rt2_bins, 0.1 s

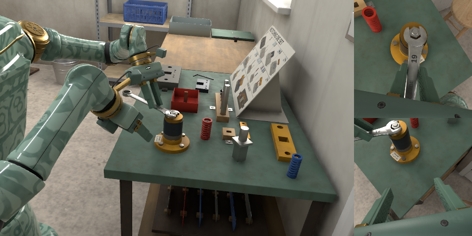R 544 14 132, 30 57 -77, 89 -47 0, 74. L 544 213 113, 45 -32 -83, -57 -82 1, 21. Base. Camera 743 -622 535, -13 87 -48, 98 19 7

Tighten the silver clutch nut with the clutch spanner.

0 128 128 128 128 128 128 84 127 126 128 128 128 134 255 128 128 128
